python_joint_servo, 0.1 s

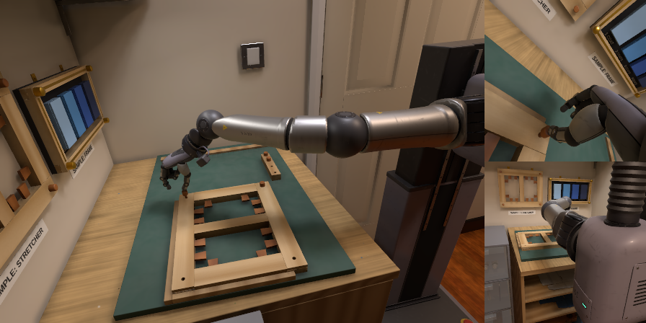R joints 109 85 -108 42 -73 51 152, -113 -802 73, -3 -10 -99, -27 -96 11, 17, tips 12 19 104, 13 60 105, 5 37 62, -8 34 55. Torso joints 715. Base. Camera 513 -708 449, -88 13 -46, 18 98 -8
arm.servo_j([1.896, 1.490, -1.880, 0.733, -1.274, 0.891, 2.649])
arm.gripper.move(0.017)
arm.move_thumb(0.012, 0.019, 0.104)
arm.move_index(0.013, 0.060, 0.105)
arm.move_middle(0.005, 0.037, 0.062)
arm.move_ring(-0.008, 0.034, 0.055)
torso.move(0.715)
base.move(0.000, 0.000, 0.000)

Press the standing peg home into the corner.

arm.servo_j([1.906, 1.509, -1.857, 0.698, -1.301, 0.859, 2.662])
arm.move_thumb(0.014, 0.018, 0.105)
